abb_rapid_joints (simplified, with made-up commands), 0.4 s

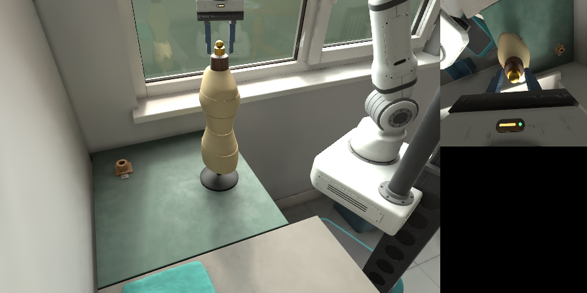R joints -49 16 75 0 89 -93, 398 393 470, 0 0 -100, 61 80 0, 46. Torso joints 497. Base. Camera -158 886 721, 59 -53 -61, -66 -75 0
MoveAbsJ [-49.3,16.3,74.5,0.0,89.4,-93.5], v10, fine, tool0;
g_MoveTo 46.5;
Set_torso [497.4];
Set_base [0.0,0.0,0.0];

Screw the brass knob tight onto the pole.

MoveAbsJ [-49.3,16.3,74.4,0.0,89.5,-93.2], v10, fine, tool0;
g_MoveTo 0.0;
Set_base [-0.2,0.0,0.0];
